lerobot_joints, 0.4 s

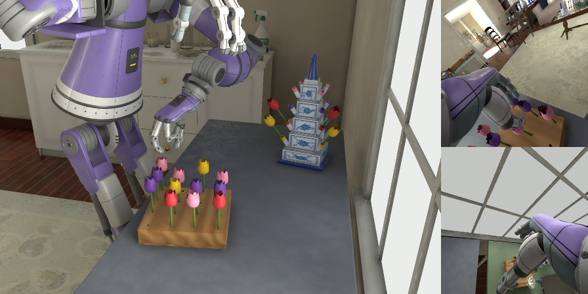R joints 105 64 -53 84 -115 92 -154, 538 -430 526, 0 0 -100, 97 -26 0, 96, tips 15 -12 123, 21 106 124, 4 106 125, -13 107 122. L joints 71 19 -86 111 72 -53 -26, 254 -138 192, -3 -12 -99, 34 93 -13, 37, tips 15 -21 124, 24 -73 126, 6 -73 125, -10 -40 66. Torso joints 495. Base. Camera 836 -944 622, -43 81 -40, 88 47 1
{"right_j1.pos": 104.9, "right_j2.pos": 63.8, "right_j3.pos": -52.6, "right_j4.pos": 83.7, "right_j5.pos": -114.9, "right_j6.pos": 92.4, "right_j7.pos": -153.7, "right_grip.pos": 100, "right_thumb_x.pos": 14.9, "right_thumb_y.pos": -12.0, "right_thumb_z.pos": 123.1, "right_index_x.pos": 21.1, "right_index_y.pos": 105.6, "right_index_z.pos": 124.2, "right_middle_x.pos": 3.9, "right_middle_y.pos": 106.3, "right_middle_z.pos": 125.3, "right_ring_x.pos": -12.6, "right_ring_y.pos": 106.7, "right_ring_z.pos": 121.6, "left_j1.pos": 70.8, "left_j2.pos": 18.9, "left_j3.pos": -86.3, "left_j4.pos": 111.2, "left_j5.pos": 72.1, "left_j6.pos": -52.8, "left_j7.pos": -25.7, "left_grip.pos": 39, "left_thumb_x.pos": 15.2, "left_thumb_y.pos": -20.7, "left_thumb_z.pos": 124.5, "left_index_x.pos": 23.7, "left_index_y.pos": -73.2, "left_index_z.pos": 125.8, "left_middle_x.pos": 6.0, "left_middle_y.pos": -72.7, "left_middle_z.pos": 125.2, "left_ring_x.pos": -9.9, "left_ring_y.pos": -40.0, "left_ring_z.pos": 65.8, "t1.pos": 495.1, "forward.pos": 0.0, "left.pos": 0.0, "turn_left.pos": 0.0}

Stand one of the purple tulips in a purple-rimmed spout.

{"right_j1.pos": 104.8, "right_j2.pos": 63.8, "right_j3.pos": -52.6, "right_j4.pos": 83.7, "right_j5.pos": -114.9, "right_j6.pos": 92.3, "right_j7.pos": -153.8, "right_grip.pos": 100, "right_thumb_x.pos": 14.9, "right_thumb_y.pos": -12.0, "right_thumb_z.pos": 123.1, "right_index_x.pos": 21.1, "right_index_y.pos": 105.6, "right_index_z.pos": 124.2, "right_middle_x.pos": 3.9, "right_middle_y.pos": 106.3, "right_middle_z.pos": 125.3, "right_ring_x.pos": -12.6, "right_ring_y.pos": 106.7, "right_ring_z.pos": 121.6, "left_j1.pos": 67.4, "left_j2.pos": 14.2, "left_j3.pos": -87.4, "left_j4.pos": 105.1, "left_j5.pos": 70.9, "left_j6.pos": -49.6, "left_j7.pos": -27.7, "left_grip.pos": 38, "left_thumb_x.pos": 15.3, "left_thumb_y.pos": -20.5, "left_thumb_z.pos": 124.5, "left_index_x.pos": 23.7, "left_index_y.pos": -73.1, "left_index_z.pos": 125.8, "left_middle_x.pos": 6.0, "left_middle_y.pos": -72.5, "left_middle_z.pos": 125.1, "left_ring_x.pos": -9.9, "left_ring_y.pos": -40.0, "left_ring_z.pos": 65.2, "t1.pos": 495.2, "forward.pos": 0.0, "left.pos": -0.1, "turn_left.pos": 0.0}
